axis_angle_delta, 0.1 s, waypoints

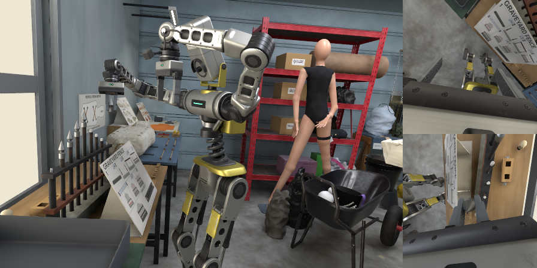R 437 -234 429, 10 33 -94, 95 -30 -1, 20. L 357 188 505, 0 0 -100, 0 -100 0, 110. Base. Camera 733 966 541, -55 -82 -17, -83 55 7

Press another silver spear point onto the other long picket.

right position: 5.8 3.4 2.0; rotation: 0.00 -0.10 0.99 5.9; gripper: 0.0
left position: 0.0 0.0 -0.1; rotation: -0.69 0.71 0.10 0.1
base: 0.0 0.0 0.0
